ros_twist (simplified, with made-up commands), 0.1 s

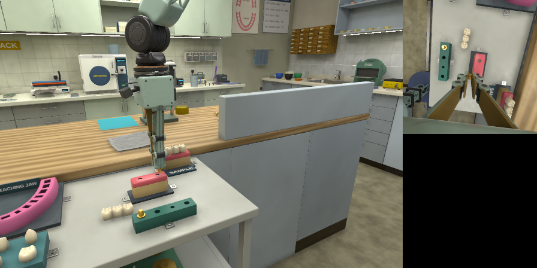R 619 480 122, -2 0 -100, 100 -1 -2, 10. Camera -17 657 408, 85 -43 -31, -45 -89 -1

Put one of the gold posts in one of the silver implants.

twist: {linear: {x: 0.076, y: -0.004, z: -0.032}, angular: {x: 0.00, y: 0.00, z: 0.00}}
gripper: {position: 0.000}
